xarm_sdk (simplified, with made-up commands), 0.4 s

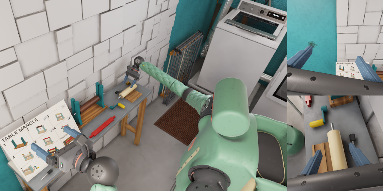R 711 -728 883, 19 59 -79, 95 -30 0, 68. L 611 307 1481, 96 -26 -7, -27 -93 -25, 110. Base. Camera 270 654 2090, 16 -73 -67, -94 -31 11
right.set_servo_cartesian([710.8, -727.8, 882.8, 180.0, -38.1, 72.3])
right.set_gripper_position(528)
left.set_servo_cartesian([611.3, 306.7, 1481.4, -106.0, -74.9, -89.9])
left.set_gripper_position(850)
base.move(0.0, 0.0, 0.0)

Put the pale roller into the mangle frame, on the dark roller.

right.set_servo_cartesian([712.2, -720.8, 867.4, 180.0, -38.1, 72.3])
right.set_gripper_position(482)
left.set_servo_cartesian([611.0, 306.9, 1481.4, -105.7, -74.9, -90.1])
